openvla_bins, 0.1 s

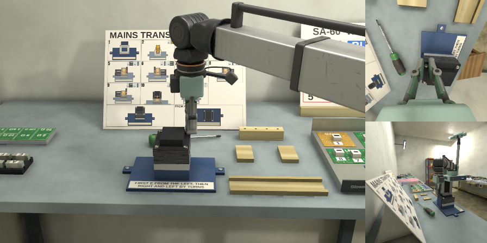R 20 11 948, 2 91 41, 6 41 -91, 12. Base. Camera 505, -2 -91 -41

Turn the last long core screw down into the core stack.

127 127 129 127 87 110 59 128 128 128
